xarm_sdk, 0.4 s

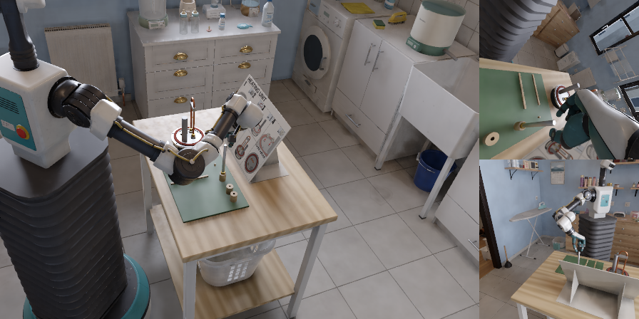R 431 -437 208, 26 -1 -97, 3 100 0, 14, tips 15 26 125, 15 67 126, 6 44 75, -10 40 66, -21 39 60. Base. Camera -731 -965 1233, 70 28 -65, 44 -89 9
arm.set_servo_cartesian([431.5, -436.6, 208.4, 179.9, 14.9, 178.5])
arm.set_gripper_position(123)
arm.move_thumb(14.7, 26.5, 124.6)
arm.move_index(15.0, 66.9, 125.5)
arm.move_middle(6.5, 43.9, 74.6)
arm.move_ring(-10.0, 40.2, 66.4)
arm.move_little(-21.4, 39.3, 59.8)
base.move(0.0, 0.0, 0.0)

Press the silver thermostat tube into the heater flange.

arm.set_servo_cartesian([432.3, -437.3, 188.8, 180.0, 14.9, 178.4])
arm.set_gripper_position(125)
arm.move_thumb(14.4, 26.3, 124.8)
arm.move_index(14.8, 67.3, 125.6)
arm.move_middle(6.4, 43.9, 74.6)
arm.move_little(-21.1, 39.3, 60.0)
